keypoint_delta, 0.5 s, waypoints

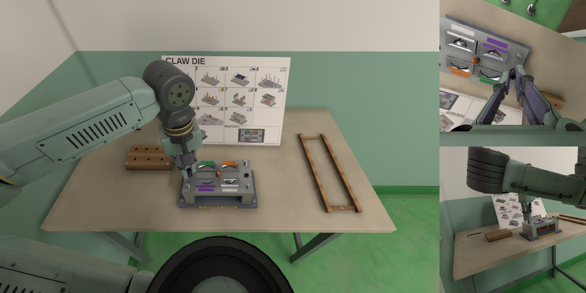R -84 426 295, 1 100 0, -95 1 -32, 10. Base. Head 0 49. Camera 545, 0 76 66, 100 0 0

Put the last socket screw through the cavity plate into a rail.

R500520500491501497510501503 B500500500
